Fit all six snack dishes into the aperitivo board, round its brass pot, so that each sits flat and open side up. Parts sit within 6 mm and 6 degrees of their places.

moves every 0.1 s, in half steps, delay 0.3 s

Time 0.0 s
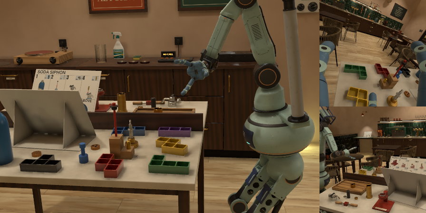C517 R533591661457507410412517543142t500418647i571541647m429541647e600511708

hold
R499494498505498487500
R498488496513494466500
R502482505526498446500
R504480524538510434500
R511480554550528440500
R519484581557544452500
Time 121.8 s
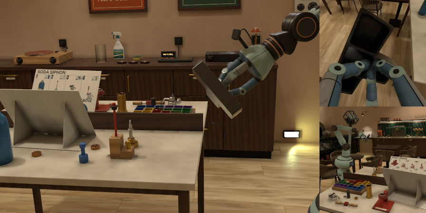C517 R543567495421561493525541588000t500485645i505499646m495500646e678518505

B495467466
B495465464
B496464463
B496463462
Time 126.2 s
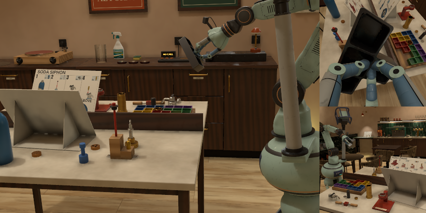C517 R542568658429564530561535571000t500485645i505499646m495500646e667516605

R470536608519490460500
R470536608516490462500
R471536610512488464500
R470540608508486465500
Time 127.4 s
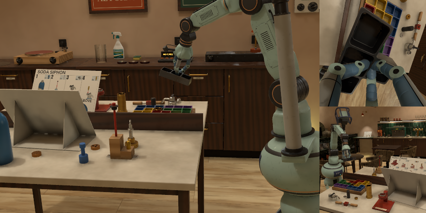C517 R524599724480593532536477590000t500485645i505499646m495500646e598514644

R492608530492490486500
R495606513492490488500
R497598503494492492500
R499580498495496494500
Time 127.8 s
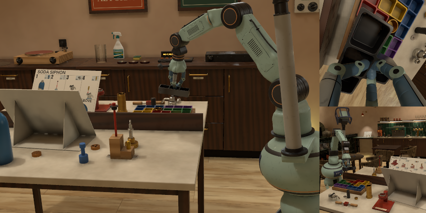C517 R520621736492597523523479595000t500485645i505499646m495500646e583529661

R499558498496498495500
R500532500498498496500
R500510500
hold
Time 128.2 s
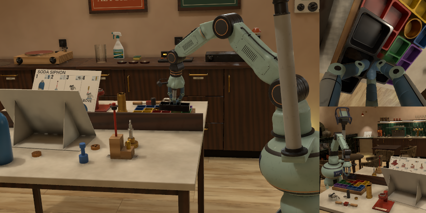C517 R520641737498598518517482597000t500485645i505499646m495500646e575539669

hold
hold
R499502498497500499500
R499506498
R499510498497498499500
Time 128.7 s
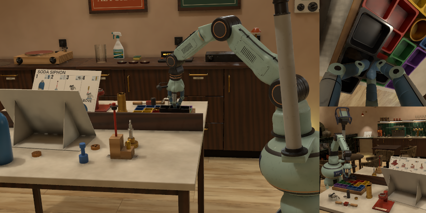C517 R520644737499598518516482597000t500485645i505499646m495500646e574542671

R499510498
R500510500
R500510500
R500510500
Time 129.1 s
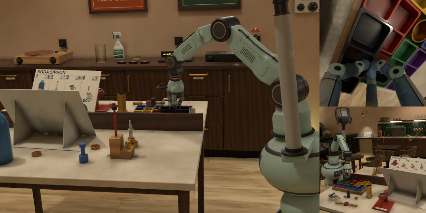C517 R520645737499599517515483597000t500485645i505499646m495500646e573543671

R499508498
R500508500
R500510500
R500510500
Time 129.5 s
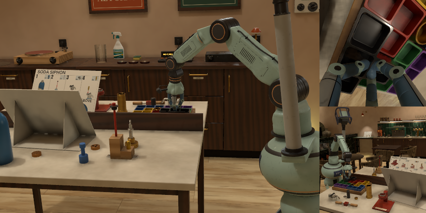C517 R519648737500599516515484598000t500485645i505499646m495500646e572544672

R502510499
R502510499
R500510500
R500510500
